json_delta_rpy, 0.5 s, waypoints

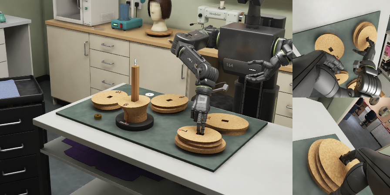R 648 83 935, -1 -1 -100, 94 34 -2, 81, tips 13 -11 103, 20 89 104, 5 89 105, -8 33 56, -18 33 50. L 477 177 1130, 50 -87 0, 0 0 100, 45, tips 13 -10 104, 18 -68 105, 3 -68 105, -10 -69 102, -23 -70 92. Base. Camera 1923 733 1591, -76 -54 -36, -59 81 2

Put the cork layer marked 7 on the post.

{"right": {"position": {"x": -1.2, "y": 0.0, "z": -10.9}, "rotation": {"roll": 0.0, "pitch": 0.1, "yaw": 0.0}, "thumb": {"thumb_x": 0.0, "thumb_y": -1.0, "thumb_z": -0.7}, "index": {"index_x": -0.1, "index_y": 0.3, "index_z": 0.8}, "middle": {"middle_x": -1.0, "middle_y": -3.0, "middle_z": 0.0}, "ring": {"ring_x": 0.0, "ring_y": 0.2, "ring_z": 0.0}, "little": {"little_x": 0.1, "little_y": 0.1, "little_z": 0.0}}, "left": {"position": {"x": 0.0, "y": -0.2, "z": 0.0}, "thumb": {"thumb_x": 0.0, "thumb_y": -0.1, "thumb_z": 0.0}, "index": {"index_x": 0.0, "index_y": 0.2, "index_z": 0.0}, "middle": {"middle_x": 0.1, "middle_y": 1.0, "middle_z": -0.1}, "little": {"little_x": 0.1, "little_y": 0.0, "little_z": 0.0}}}
